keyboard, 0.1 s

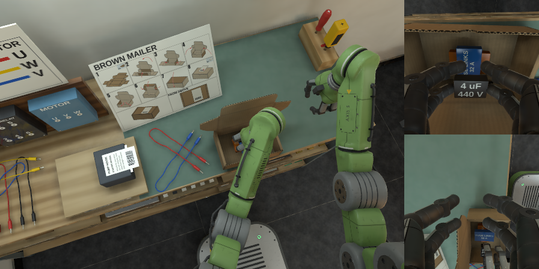R 367 873 400, -2 100 8, 26 9 -96, 30, tips 18 -23 147, 18 23 147, -18 23 146, -18 -23 146. L 164 991 294, -4 99 10, -96 -1 -27, 17, tips 18 18 143, 18 -15 142, -18 -30 146, -18 29 146. Base. Camera 1092, 0 95 31, 100 0 0

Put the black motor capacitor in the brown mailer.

L> f1
